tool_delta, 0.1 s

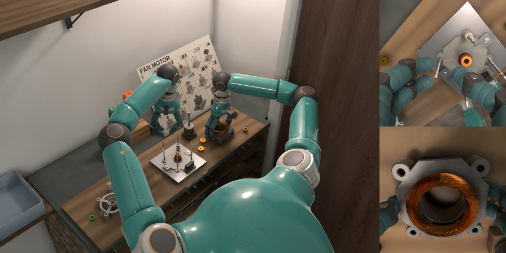R 113 998 1179, 1 100 0, -72 1 -70, 85, tips 0 -52 145, 12 51 147, -12 51 147. L -92 885 1046, -7 100 1, 100 7 -3, 19, tips 0 19 146, 12 -17 146, -12 -18 147. Base. Camera 1046, -1 64 77, 100 1 0

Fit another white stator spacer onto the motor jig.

R500500500500500500485t500541492i500466496m500466496 L469456515499499505499t500500500i500500500m500500500
